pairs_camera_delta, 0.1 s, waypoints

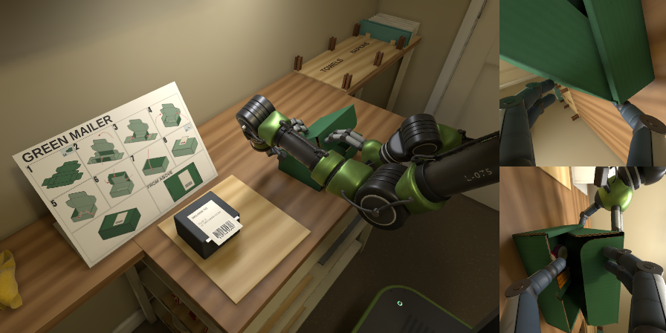R 231 -41 923, -75 -14 65, -25 -85 -47, 56, tips 0 -34 145, 12 38 147, -12 39 146. L 125 -79 1000, 68 0 74, -58 61 54, 81, tips 0 49 146, 12 -49 147, -12 -48 146. Base. Camera 720, 1 -73 -68

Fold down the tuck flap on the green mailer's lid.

R: position x=+1 y=+3 z=+1 rotation rx=-5.8 ry=+6.2 rz=-4.9 grip=-10 thumb thumb_x=+0 thumb_y=+1 thumb_z=+0 index index_x=+0 index_y=-13 index_z=-1 middle middle_x=+0 middle_y=-9 middle_z=+1 | L: position x=+2 y=+1 z=+1 rotation rx=-0.8 ry=+0.5 rz=-0.6 grip=+1 index index_x=+0 index_y=+0 index_z=+0 middle middle_x=+0 middle_y=+0 middle_z=+0 | base forward=-1 left=+0 turn_left=+0.0
